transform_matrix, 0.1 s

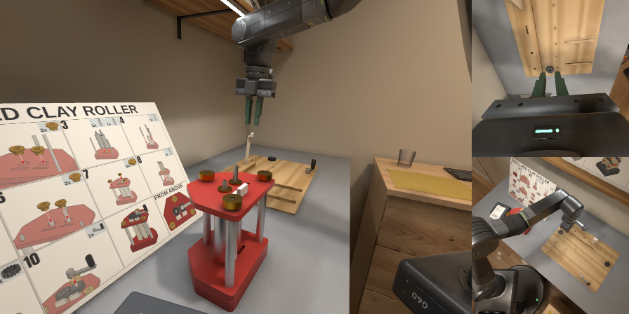R 380 -488 218, 3 -2 -100, -78 63 -4, 18. Base. Camera 561 150 291, -20 -94 -28, -98 19 4
matrix: -0.626 -0.779 0.034 0.380 -0.780 0.626 -0.020 -0.488 -0.005 -0.039 -0.999 0.218; gripper: 0.018
base: 0.000 0.000 0.000

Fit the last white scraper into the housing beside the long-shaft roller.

matrix: -0.625 -0.780 0.036 0.360 -0.781 0.624 -0.028 -0.554 0.000 -0.045 -0.999 0.217
